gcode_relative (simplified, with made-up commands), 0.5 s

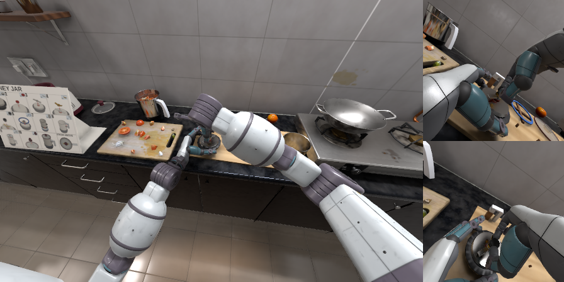R 677 103 73, 0 1 -100, 99 -11 0, 9, tips 24 37 133, 27 77 135, 9 56 79. L 663 110 41, 55 -77 -31, -83 -54 -13, 118, tips 24 -3 155, 38 -152 142, 7 -131 154. Base. Head 10 47. Camera 213 14 547, 67 12 -73, 17 -99 0

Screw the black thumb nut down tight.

T1 G91 G1 X0.6 Y-0.4 Z0.4 A0.0 B0.0 C4.7 S9.1
T1 M100 (thumb) -0.1 -5.3 1.4
T1 M100 (index) -1.3 5.8 2.0
T1 M100 (middle) 0.0 -0.5 -0.1
T2 G91 G1 X0.0 Y0.0 Z0.0 A0.0 B0.0 C0.0 S102.7
